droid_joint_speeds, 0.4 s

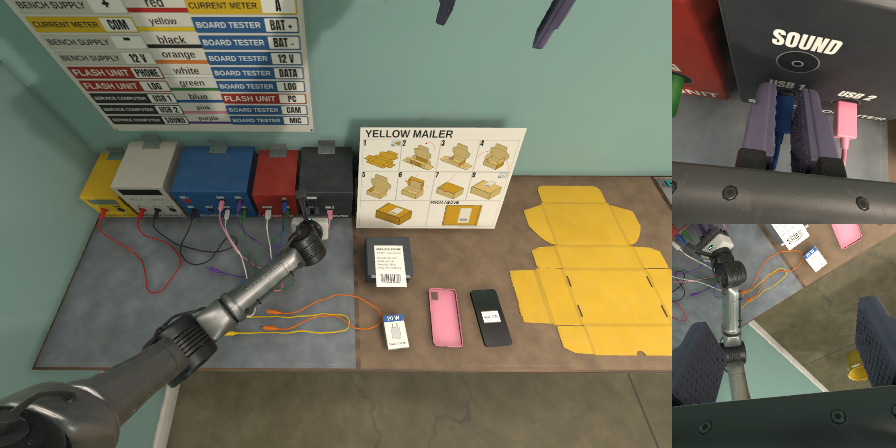R joints 126 -8 -125 38 -39 98 -142, 611 24 641, 0 0 -100, 0 -100 0, 94. L joints 14 16 -24 81 -29 -53 -116, 590 280 64, 75 36 -55, 43 -90 0, 15. Torso joints 491. Base. Camera 218 27 822, 43 21 -88, 43 -90 0

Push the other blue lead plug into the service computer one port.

[0.00, 0.01, 0.00, 0.02, 0.00, -0.01, 0.01, 0.00, -0.02, 0.00, 0.00, 0.02, -0.01, -0.01, 0.01, 1.00, 0.000, 0.000, 0.000, 0.000]
